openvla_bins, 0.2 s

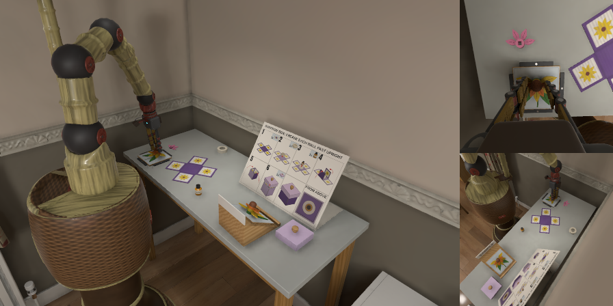R -379 -32 1630, 7 85 53, 66 36 -66, 40. Base. Camera 813, 1 -88 -48

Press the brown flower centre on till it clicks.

128 127 128 128 128 128 77 128 128 128
